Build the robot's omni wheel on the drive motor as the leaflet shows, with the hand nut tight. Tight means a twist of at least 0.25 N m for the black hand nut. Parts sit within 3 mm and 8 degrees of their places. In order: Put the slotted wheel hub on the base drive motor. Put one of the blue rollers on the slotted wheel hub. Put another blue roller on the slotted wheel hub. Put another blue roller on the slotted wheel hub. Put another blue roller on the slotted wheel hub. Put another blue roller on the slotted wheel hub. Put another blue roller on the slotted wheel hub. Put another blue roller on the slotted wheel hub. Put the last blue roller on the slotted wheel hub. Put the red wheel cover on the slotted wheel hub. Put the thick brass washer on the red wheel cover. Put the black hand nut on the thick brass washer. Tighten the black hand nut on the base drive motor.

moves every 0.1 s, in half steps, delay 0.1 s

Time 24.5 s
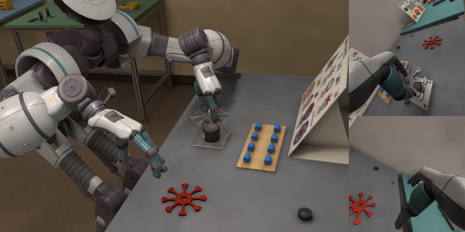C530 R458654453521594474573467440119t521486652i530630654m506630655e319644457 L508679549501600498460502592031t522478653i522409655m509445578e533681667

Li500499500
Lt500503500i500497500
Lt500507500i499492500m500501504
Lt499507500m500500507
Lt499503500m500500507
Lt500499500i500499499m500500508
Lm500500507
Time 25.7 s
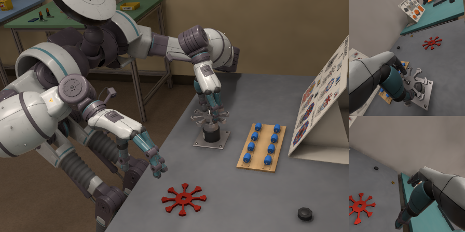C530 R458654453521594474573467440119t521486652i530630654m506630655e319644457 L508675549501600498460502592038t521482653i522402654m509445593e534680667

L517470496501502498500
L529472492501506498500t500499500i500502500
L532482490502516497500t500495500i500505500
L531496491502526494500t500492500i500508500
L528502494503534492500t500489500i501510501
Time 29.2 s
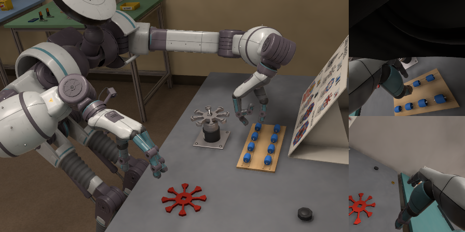C530 R458654453521594474573467440119t521486652i530630654m506630655e319644457 L543686540508597476596486476016t521467653i523417654m509445593e540654646

L504532498501512498500e501488498
L503524499
L502508501500502500500
hold
hold
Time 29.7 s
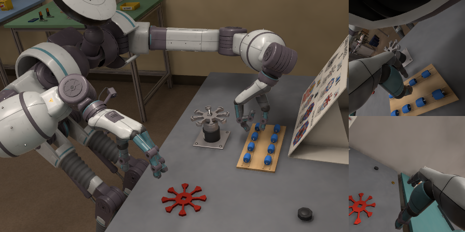C530 R458654453521594474573467440119t521486652i530630654m506630655e319644457 L543691540507597476594485470016t521467653i523417654m509445593e540653646

hold
hold
L499516502499500497500
L497530501
L499538502500502500500
L499534502
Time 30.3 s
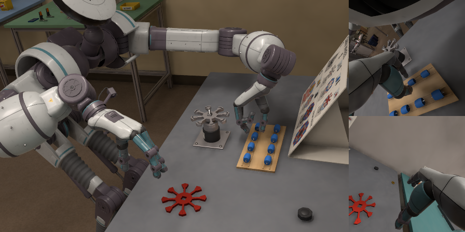C530 R458654453521594474573467440119t521486652i530630654m506630655e319644457 L543696540508597476594484470016t521467653i523417654m509445593e540656647

L500522500
hold
hold
Lt501498500
Lt500495500i500503500
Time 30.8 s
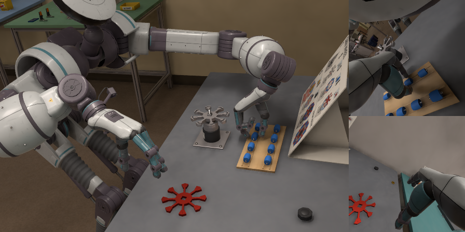C530 R458654453521594474573467440119t521486652i530630654m506630655e319644457 L543698540508597476594485470016t521467653i523417654m509445593e540657647

hold
Lt500496500
L500502500t500497500i500503500
Lt500497500i500503500
Lt500502500i500503500
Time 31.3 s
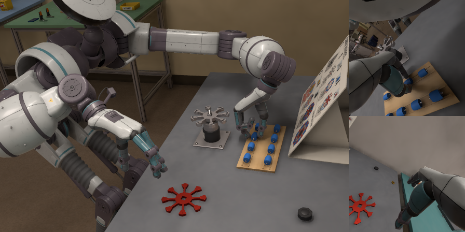C530 R458654453521594474573467440119t521486652i530630654m506630655e319644457 L543698540508597476594485470009t521462653i523420654m509445593e540657647

Lt500502500i500503500
L500502500i500503500
Li500504500
Li500504500
Li500504500
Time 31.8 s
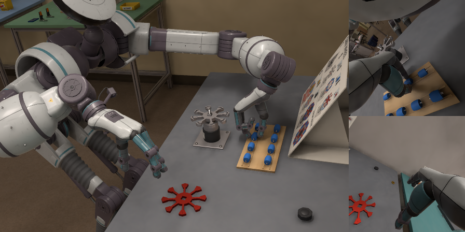C530 R458654453521594474573467440119t521486652i530630654m506630655e319644457 L543698540508597476594485470008t521464653i524425655m509445593e540657647

Lt500498500i500501500
Lt501494499i501504499m500500497
Lt501490498i501507498m500501496
Li501508497
L500498500t501490498i501509497m500500496
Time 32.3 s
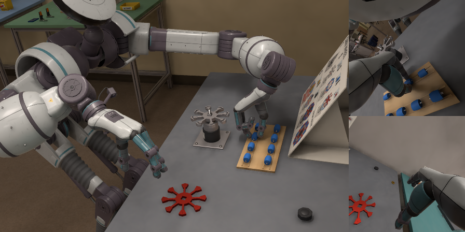C530 R458654453521594474573467440119t521486652i530630654m506630655e319644457 L543698540508597476594485470005t521462653i524426655m509446590e540657647

L499478502500498500500m500500496e503484502
L496454502500496500500t501493499i501506499m500500496e504474505
L493438503496486502500t501496499i501503499m500500496e505476515
L489438507494476506500e503484528
L487442513493470507500i501505499m500499498e503492544
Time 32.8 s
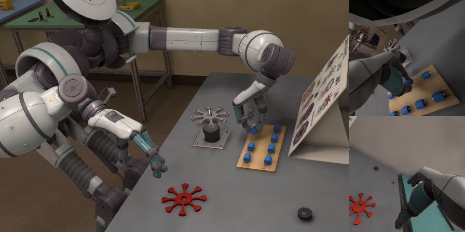C530 R458654453521594474573467440119t521486652i530630654m506630655e319644457 L542689541509596475596485477006t521462653i524425655m509446584e541652650

L481444514489466510500t500494499i500506499e503494552
L477452518488464511500i500507498m500499498
L470458521488466511500t501492498i501508497m500499497
L466466524487466513500t501491498
L465472525486466515500t501490497i501508497m500500498
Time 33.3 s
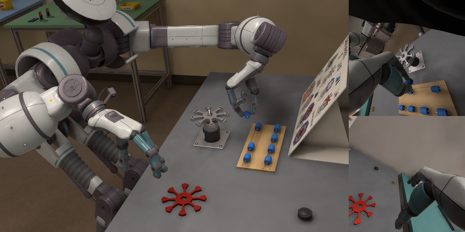C530 R458654453521594474573467440119t521486652i530630654m506630655e319644457 L536676545510595469599492509006t521462653i524426655m509444581e541653665

L463478529483468515500e489514585
L459482531481468514500m500500499
L455488533481470514500
L453494534483474513500
L461510528487480509500
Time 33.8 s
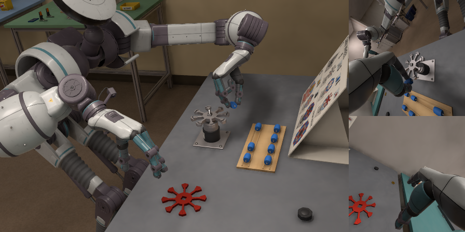C530 R458654453521594474573467440119t521486652i530630654m506630655e319644457 L524670553510590458591508540006t521461653i524426654m509444579e536657687

L473522521491490506500
L486520510495496504500
Lt501492498i501507498m500500499
Lt501495499i500505499m500501500
Lt501496499i500504499m500501502
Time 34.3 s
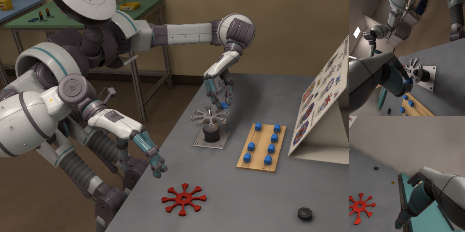C530 R458654453521594474573467440119t521486652i530630654m506630655e319644457 L520673556510589455589512544006t521461653i524425655m509444579e534659694

Lm500501503
Lm500500503
Lm500500503
hold
hold
L499506502
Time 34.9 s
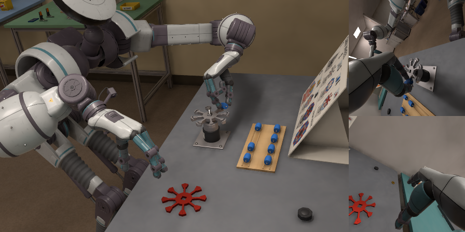C530 R458654453521594474573467440119t521486652i530630654m506630655e319644457 L520673556510589455589512544006t521462653i524425655m509445583e534659694

L499510502502502501500
L499510502
L499508502
L498506503
L497504505
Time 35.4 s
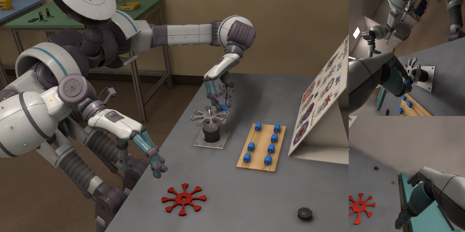C530 R458654453521594474573467440119t521486652i530630654m506630655e319644457 L519675556509589456589512543006t521462653i524425655m509445583e534660694

L499504502506500502500e503490499
L501506498511500505500
L504506493519500507500
L504508490524500510500
L503504488526500512500
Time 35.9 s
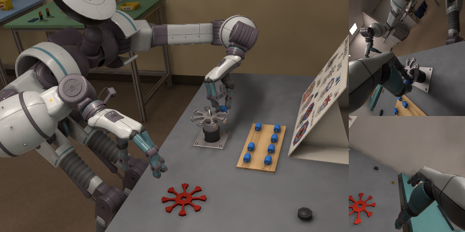C530 R458654453521594474573467440119t521486652i530630654m506630655e319644457 L520677556504594467589511545006t521462653i524425655m509445583e536658689

L505504489525500509500
L503504492516500505500
L500504496
hold
hold
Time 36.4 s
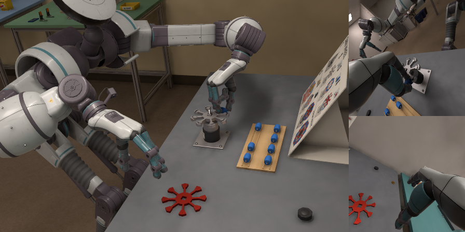C530 R458654453521594474573467440119t521486652i530630654m506630655e319644457 L520678555500598478588510546006t521462653i524425655m509445583e538657682

hold
hold
Lt500498500i500502500
Lt500499500i500499500
Lt500501500
hold
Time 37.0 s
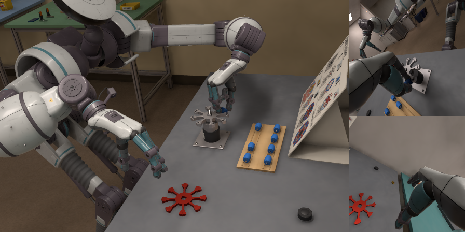C530 R458654453521594474573467440119t521486652i530630654m506630655e319644457 L520678555500598478588510546007t521462653i524424655m509445583e538657682

Lt500501500i500499500
Lt500502500
Lt500503500i499497500
hold
Lt501500500i499497500m500500502
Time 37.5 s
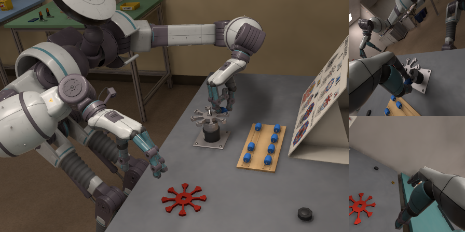C530 R458654453521594474573467440119t521486652i530630654m506630655e319644457 L520678555500598478588510546011t521465653i523422655m509445583e538657682

Li500498500m500500503
L500496500t500499500
L500492500m500500503
L500484500
L500476500m500500503
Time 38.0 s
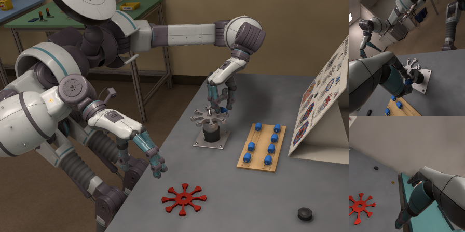C530 R458654453521594474573467440119t521486652i530630654m506630655e319644457 L520676555500598478588510546012t521465653i523420655m509445588e538656681

L503468495500498500500t500503500i499497500m500500503
L511462483500496500500e507476481
L515468476499488502500m500500503
L513482475501476503500
L513496480500468504500
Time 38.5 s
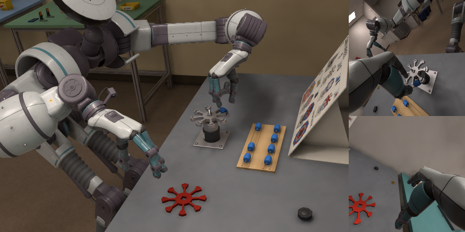C530 R458654453521594474573467440119t521486652i530630654m506630655e319644457 L523669550501598479582511557016t521468653i523417655m509446592e539652679

L513500480498464503500
L512504481498462503500
L510504480498462503500e497490524
L510506480496462502500
L511504483496460502500
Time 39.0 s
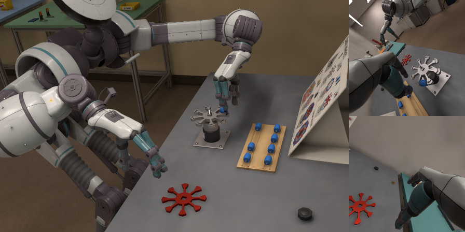C530 R458654453521594474573467440119t521486652i530630654m506630655e319644457 L526670545506598479557514581016t521468653i523417655m509446592e538650683

L510508485498460503500
L510508485498462503500
L508508484496462502500
L507508485496462502500
L507508485498462503500e500488507
